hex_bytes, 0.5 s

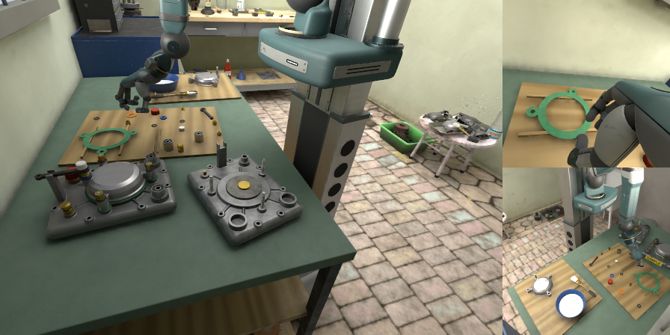R -330 354 728, -13 94 -33, -93 0 36, 13, tips 17 26 106, 18 65 107, 6 44 73. Base. Camera 1251, 3 59 81, 100 -6 0

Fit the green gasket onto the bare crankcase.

88087299B7F7885838D778007DA8157EA84F8238007FF820800800800
